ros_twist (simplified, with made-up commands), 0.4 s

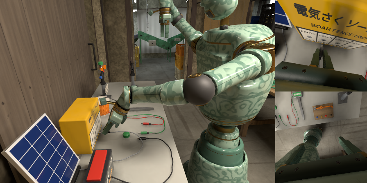R 308 -272 433, 0 0 -100, 0 -100 0, 110. L 676 164 62, 58 -5 -82, -8 -100 1, 13. Base. Camera 571 813 499, -7 -93 -37, -100 9 -4

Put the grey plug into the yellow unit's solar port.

right_twist: {linear: {x: 0.000, y: 0.000, z: 0.000}, angular: {x: 0.00, y: 0.00, z: 0.00}}
right_gripper: {position: 0.110}
left_twist: {linear: {x: 0.036, y: -0.005, z: -0.004}, angular: {x: 0.00, y: 0.00, z: 0.00}}
left_gripper: {position: 0.000}
cmd_vel: {linear: {x: 0.000, y: 0.000}, angular: {z: 0.000}}
